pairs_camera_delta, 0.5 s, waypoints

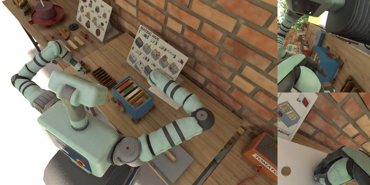R 178 -5 1033, 1 53 85, 98 -19 11, 10, tips 12 31 105, 19 55 107, 3 52 106. L -331 -130 1110, 33 26 91, -68 -60 42, 14, tips 13 -21 104, 13 -58 105, 6 -37 62. Base. Camera 1071, 0 -53 -85

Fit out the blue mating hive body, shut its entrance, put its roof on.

R: position x=-184 y=-21 z=+12 rotation rx=-0.2 ry=-0.2 rz=+0.1 grip=-10 thumb thumb_x=+1 thumb_y=+8 thumb_z=-3 index index_x=+0 index_y=-5 index_z=-1 middle middle_x=+0 middle_y=-5 middle_z=-2 | L: position x=-1 y=+0 z=+0 grip=+1 thumb thumb_x=+0 thumb_y=+0 thumb_z=+0 index index_x=+0 index_y=+0 index_z=+0 middle middle_x=+0 middle_y=+0 middle_z=+0 | base forward=+0 left=+0 turn_left=+0.0
